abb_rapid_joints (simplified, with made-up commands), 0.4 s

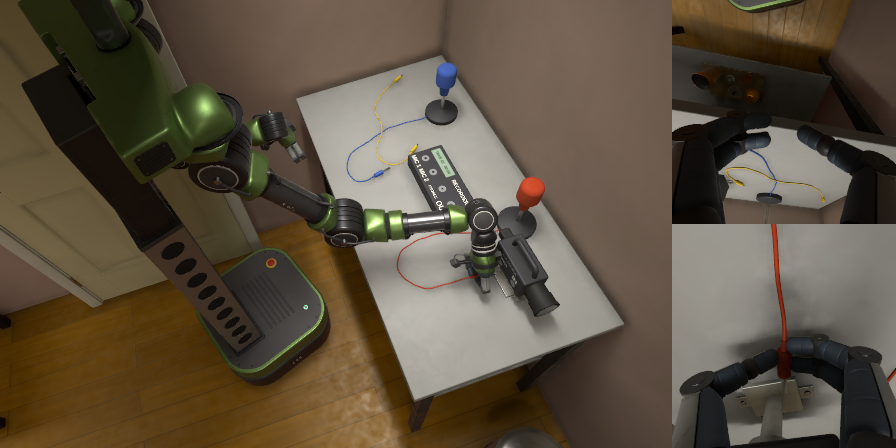R joints 36 31 64 141 88 80, 513 -622 873, 0 0 -100, 46 89 0, 7, tips 0 -13 128, 12 11 130, -12 12 130. L joints -42 -11 123 -44 -112 -74, 380 66 906, 26 -10 -96, 25 97 -4, 25, tips 0 22 130, 12 -20 131, -12 -20 131. Torso joints 660. Base. Camera -52 -898 2134, 25 46 -85, 79 -60 -9
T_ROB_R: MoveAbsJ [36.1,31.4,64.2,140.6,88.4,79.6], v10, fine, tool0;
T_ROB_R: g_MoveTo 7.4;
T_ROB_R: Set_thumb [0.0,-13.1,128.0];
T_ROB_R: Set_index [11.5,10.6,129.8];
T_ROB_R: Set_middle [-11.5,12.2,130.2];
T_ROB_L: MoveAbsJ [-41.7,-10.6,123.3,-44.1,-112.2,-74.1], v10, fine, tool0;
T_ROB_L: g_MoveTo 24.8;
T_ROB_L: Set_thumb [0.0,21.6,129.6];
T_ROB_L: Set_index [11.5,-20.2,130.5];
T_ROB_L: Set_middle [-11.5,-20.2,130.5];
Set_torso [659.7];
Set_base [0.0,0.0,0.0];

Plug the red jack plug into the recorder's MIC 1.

T_ROB_R: MoveAbsJ [29.7,24.8,75.7,131.4,91.3,71.2], v150, fine, tool0;
T_ROB_R: g_MoveTo 0.0;
T_ROB_R: Set_thumb [0.0,-4.7,123.8];
T_ROB_R: Set_index [11.5,4.7,126.4];
T_ROB_R: Set_middle [-11.5,5.3,126.9];
T_ROB_L: g_MoveTo 24.6;
T_ROB_L: Set_thumb [0.0,21.3,129.9];
T_ROB_L: Set_index [11.5,-20.1,130.5];
T_ROB_L: Set_middle [-11.5,-20.1,130.5];
